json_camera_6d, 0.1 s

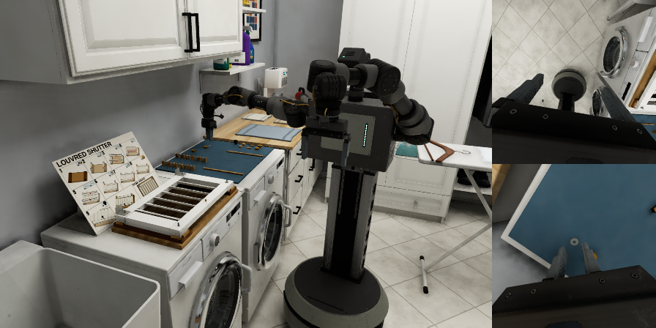R -228 -161 2140, 0 93 37, 56 31 -77, 29. L 231 -17 1019, 0 93 37, -86 -19 48, 110. Base. Camera 692, 0 -93 -37
{"right": {"position": [-0.228, -0.161, 2.140], "rotation": [0.828, -0.209, 0.521, 0.561, 0.305, -0.769], "gripper": 0.029}, "left": {"position": [0.231, -0.017, 1.019], "rotation": [-0.517, 0.313, -0.796, -0.856, -0.189, 0.481], "gripper": 0.110}, "base": [0.000, 0.000, 0.000]}

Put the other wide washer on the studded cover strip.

{"right": {"position": [-0.228, -0.143, 2.146], "rotation": [0.828, -0.209, 0.521, 0.561, 0.305, -0.770], "gripper": 0.029}, "left": {"position": [0.231, -0.017, 1.019], "rotation": [-0.517, 0.313, -0.796, -0.856, -0.189, 0.481], "gripper": 0.110}, "base": [0.000, 0.000, 0.000]}
